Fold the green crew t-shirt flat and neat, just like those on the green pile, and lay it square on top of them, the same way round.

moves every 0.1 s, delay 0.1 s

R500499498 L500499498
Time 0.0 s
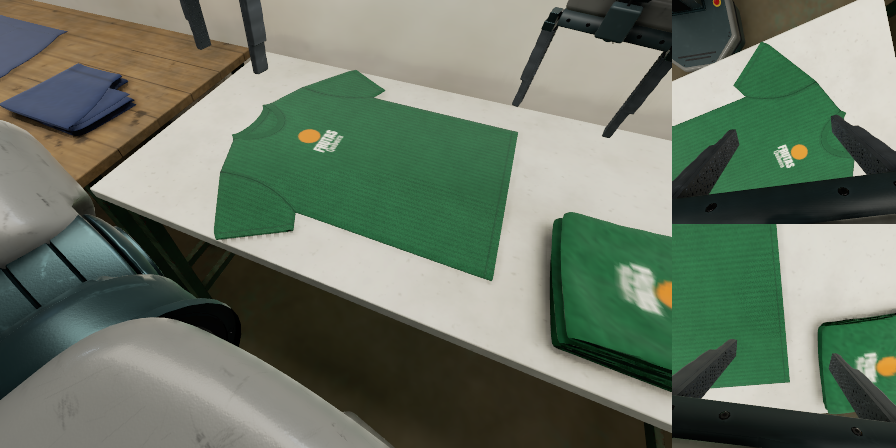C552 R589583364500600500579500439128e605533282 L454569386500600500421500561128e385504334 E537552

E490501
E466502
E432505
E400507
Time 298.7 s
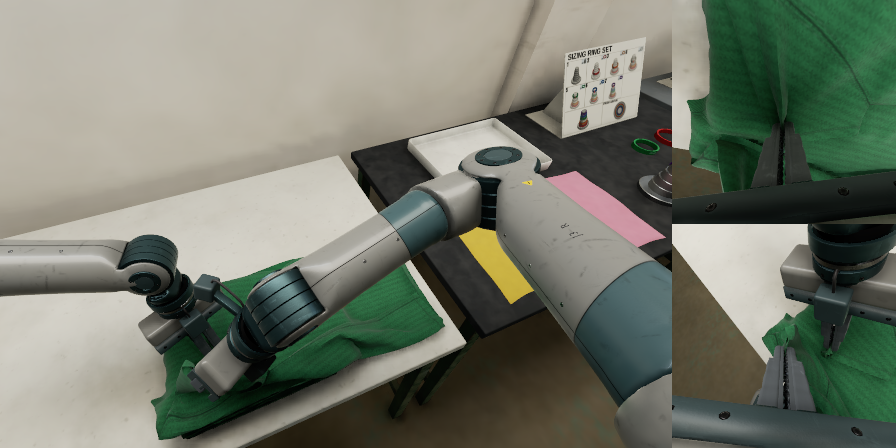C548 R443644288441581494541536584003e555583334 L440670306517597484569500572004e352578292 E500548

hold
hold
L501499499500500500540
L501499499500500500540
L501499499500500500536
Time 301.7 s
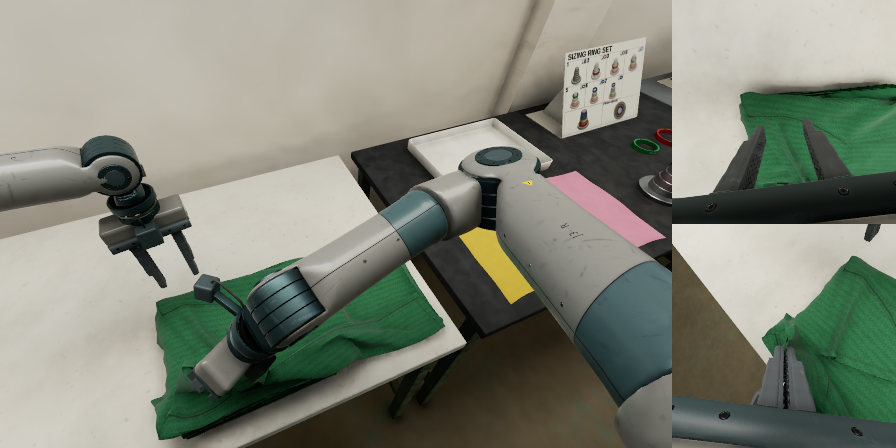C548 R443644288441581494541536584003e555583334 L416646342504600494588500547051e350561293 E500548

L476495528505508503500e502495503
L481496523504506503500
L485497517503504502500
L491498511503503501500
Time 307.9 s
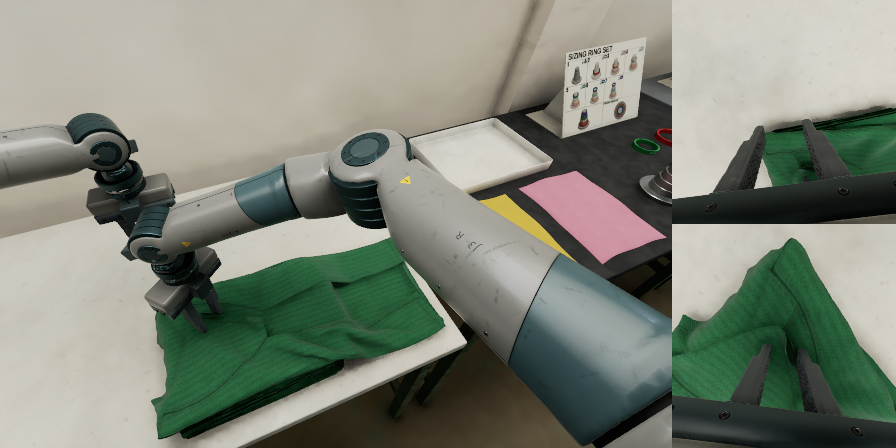C548 R431668328501600498541502591036e511571326 L407645356500600500593500537051e351559294 E500548

R509499523502499501500 L501499511
R509496522502500501500 L502499511
R509492520502501501500 L502498511
R509487515501503501500 L502498511
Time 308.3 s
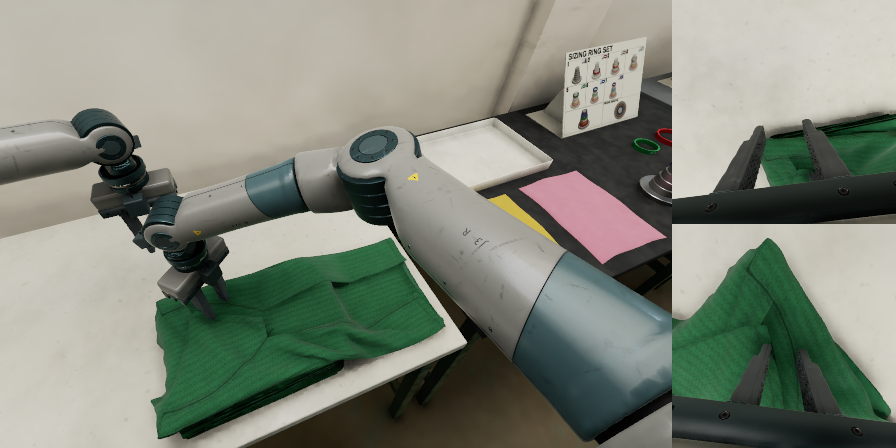C548 R434668335500600500540500592036e514571328 L407645359500600500593500537051e353560296 E500548

R510485508500505501500 L501498511
R511484502499507501500 L501499511
R512483498499508502500 L502499511
R513482493499508502500 L502499511
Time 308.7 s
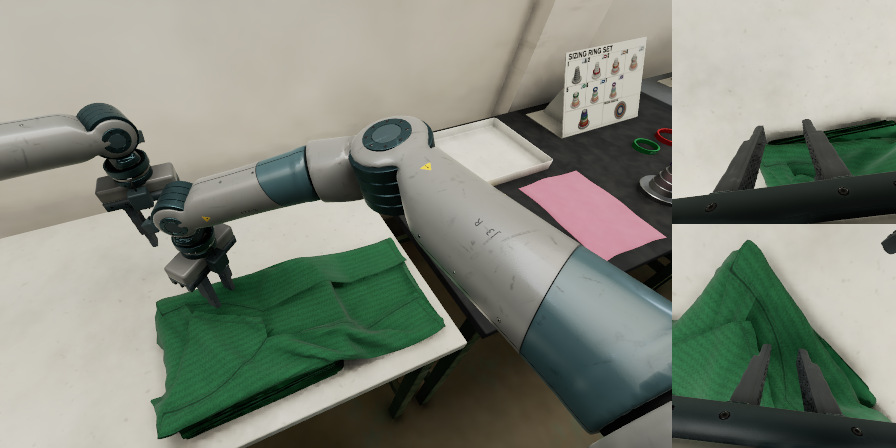C548 R437663338499600500545501589036e519567330 L407645363500600500593500537051e355560299 E500548

R514481489499508502500 L502499511
R514481485499508502500 L501498510
R514482482499507501500 L501498509
R513484481499506501500 L501498508
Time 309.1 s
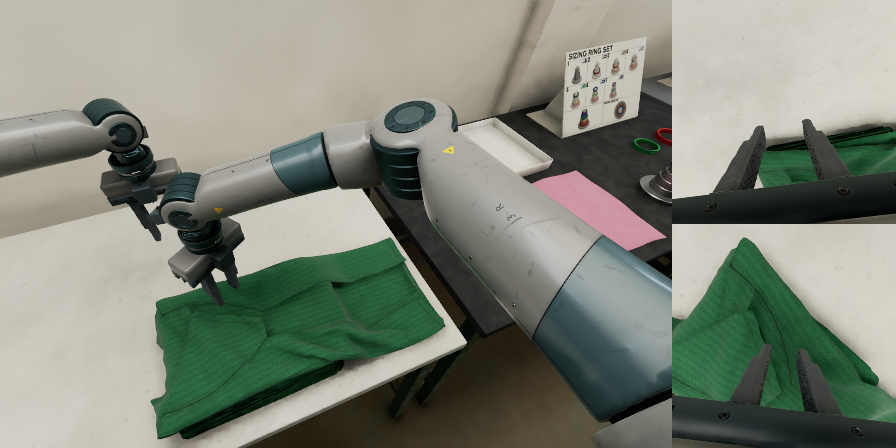C548 R441657335496600499553503585036e525563332 L407645367500600500593500537051e356560301 E500548

R511487483499504501500 L502499506
R508490487499503501500 L501499504
hold
hold
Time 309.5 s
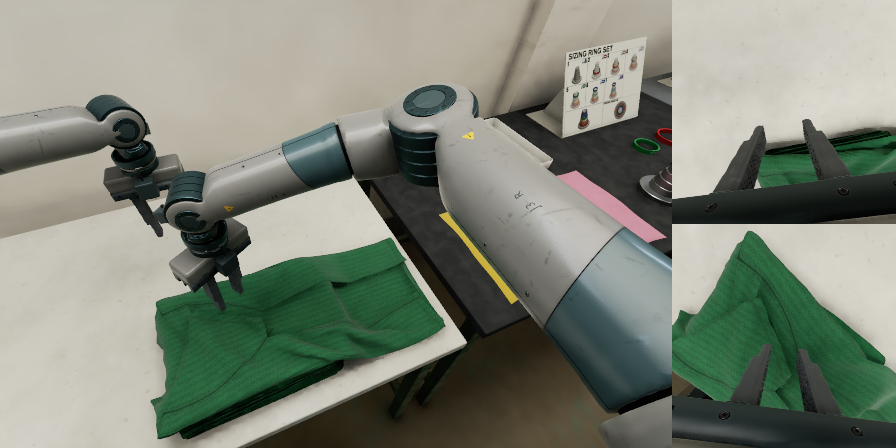C548 R444654330495600499557504582036e528560334 L407645369500600500593500537051e357560302 E500548

hold
hold
R505499498500501500522 L506499500500500500506
R509499497 L511499502
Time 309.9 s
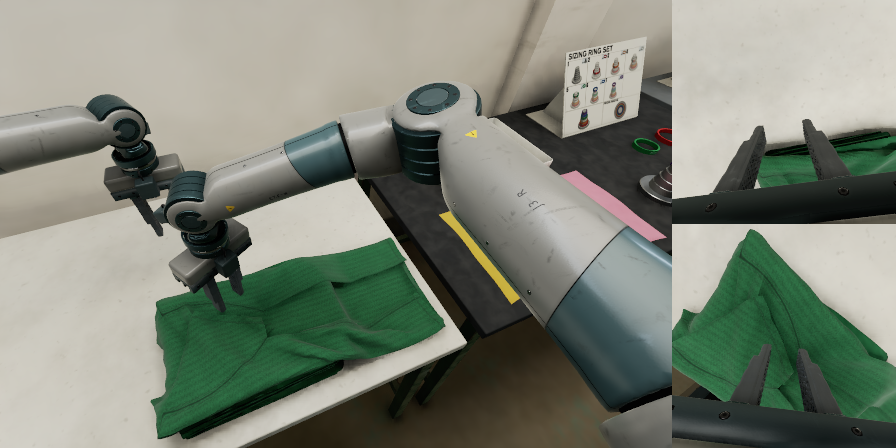C548 R444653330495600498558504582038e529560334 L407645370500600500593500537058e358560302 E500548

R515498497500502500500e510495503 L517499504
R520498497500503499500 L522499505
R525497496500504499500 L528499507e519498520
R529497495500505499500 L532499508e523499523
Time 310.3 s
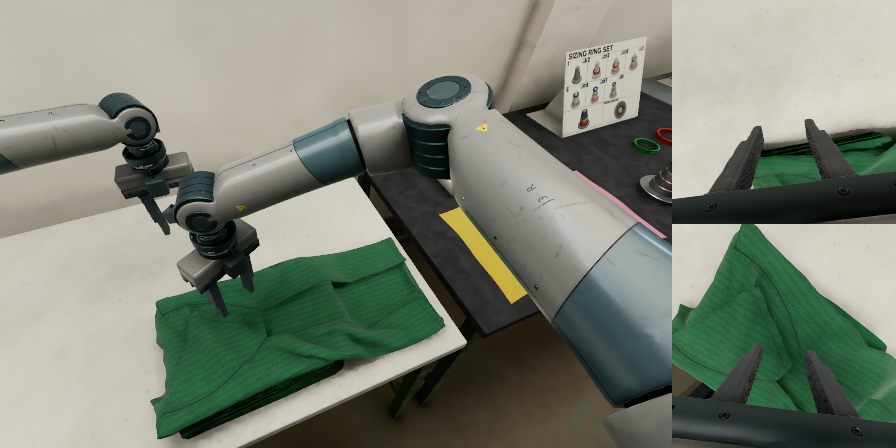C548 R449653329496600499560504580058e533558335 L413645371500600500593500537057e361560306 E500548

R534498495500506499500 L538499510500500501500
R538498495500506499500 L543499511
R542498494500507499500 L548500511
R545498494500508499500 L550500512
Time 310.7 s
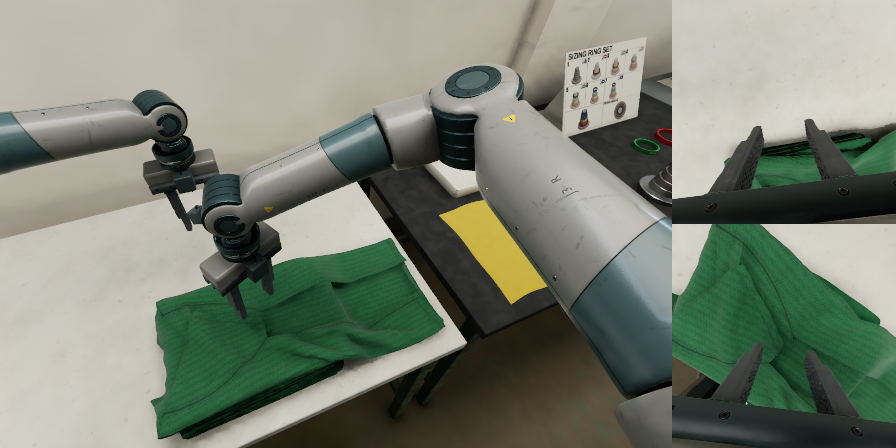C548 R461653327496600499565503576058e543556337 L426645375499600500593501537057e370561314 E500548

R546498494500508499500 L552501511
R546498495500508498500 L552501511
R546498495500508498500 L552502510e540503525
R545498496500508498500 L552502509
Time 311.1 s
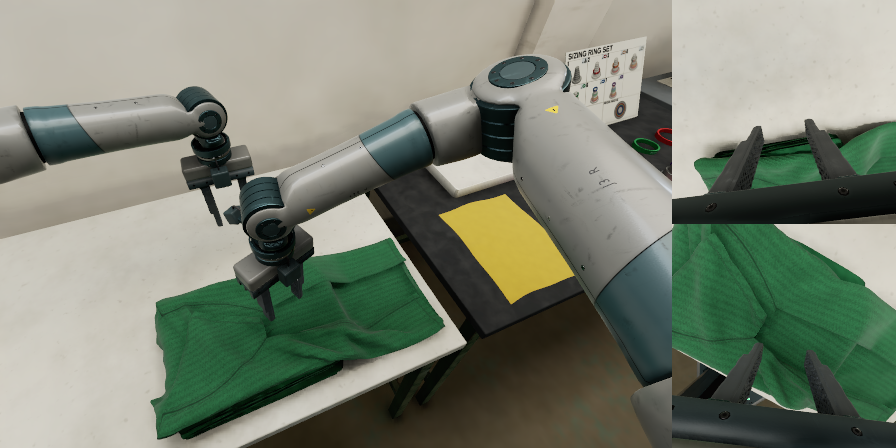C548 R475652326498600500572502569058e555554338 L442646379499600499593501537057e381563322 E500548

R545499497500508499500 L551502509
R545499498500508499500 L551502508
R545499499500508498500 L551502508
R545499500500508498500 L551503507
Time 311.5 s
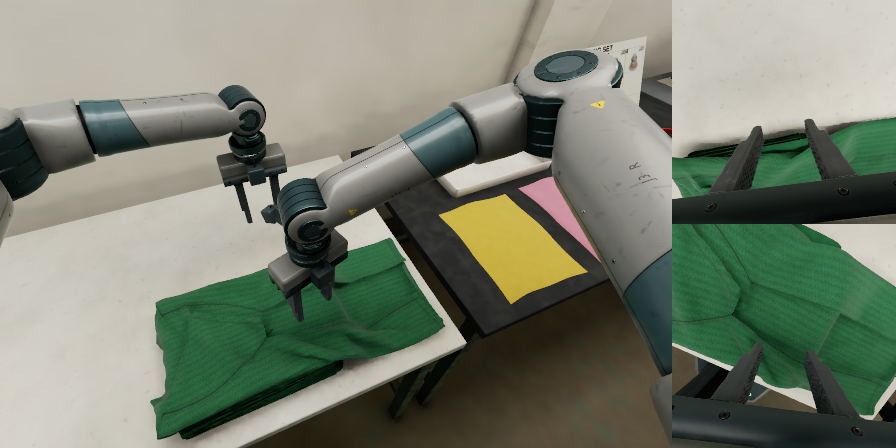C548 R489652326499600500578501562058e568553337 L459647382499600499593501537057e394564329 E500548

R545499501500507498500e539494494 L551503507e544505515
R545500502500507499500 L550504506e545505514
R546502502500507499500 L550504505e548505514
R548505503500507500500 L551506504e549506512
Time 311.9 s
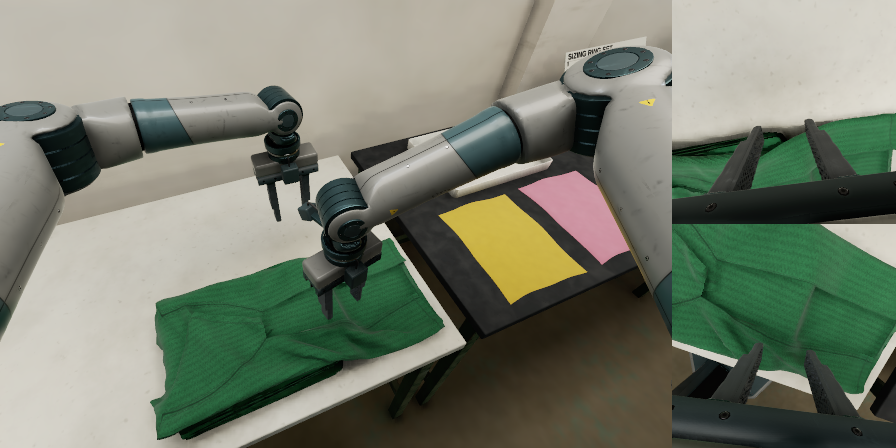C548 R504653326500600500583500556058e581551335 L475649385499600499593501537057e409565334 E500548

R549508503500506500500 L552508503
R550510504500506500500 L554510503
R549512503500506500500 L555513502
R549514503500506499500 L555516501
